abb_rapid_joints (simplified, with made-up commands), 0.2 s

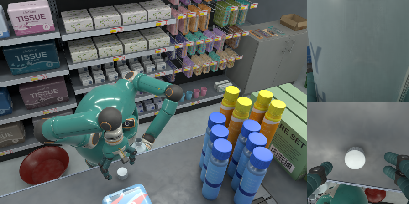R joints 16 138 16 78 -43 111 -48, 322 -429 1323, 5 0 -100, -55 -84 -3, 78, tips 0 -48 146, 12 47 147, -12 47 147. L joints 122 10 -124 118 -44 -71 -116, 288 -247 1027, 18 -98 2, -98 -18 3, 13, tips 0 19 142, 12 -10 143, -12 -12 143. Torso joints 473. Camera 641 -889 2078, -30 71 -64, 92 39 1
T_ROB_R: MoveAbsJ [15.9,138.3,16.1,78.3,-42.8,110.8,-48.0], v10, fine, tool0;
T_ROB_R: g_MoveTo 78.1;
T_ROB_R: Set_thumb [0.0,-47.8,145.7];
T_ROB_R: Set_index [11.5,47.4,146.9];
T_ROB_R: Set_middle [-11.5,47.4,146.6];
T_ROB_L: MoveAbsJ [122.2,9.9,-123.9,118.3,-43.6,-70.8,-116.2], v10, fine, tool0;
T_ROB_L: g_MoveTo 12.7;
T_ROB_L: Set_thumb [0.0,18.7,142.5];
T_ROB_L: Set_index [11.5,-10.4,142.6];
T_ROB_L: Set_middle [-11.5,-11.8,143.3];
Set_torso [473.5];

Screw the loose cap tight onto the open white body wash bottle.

T_ROB_R: MoveAbsJ [15.8,138.4,16.1,78.6,-42.7,110.5,-47.8], v10, fine, tool0;
T_ROB_R: g_MoveTo 71.2;
T_ROB_R: Set_thumb [0.0,-44.8,145.7];
T_ROB_R: Set_index [11.5,42.4,146.9];
T_ROB_R: Set_middle [-11.5,42.4,146.6];
T_ROB_L: MoveAbsJ [122.6,10.0,-123.8,118.6,-43.2,-70.4,-116.2], v20, fine, tool0;
T_ROB_L: g_MoveTo 0.0;
T_ROB_L: Set_thumb [0.0,-5.3,130.5];
T_ROB_L: Set_index [11.5,-1.2,140.3];
T_ROB_L: Set_middle [-11.5,0.1,139.4];
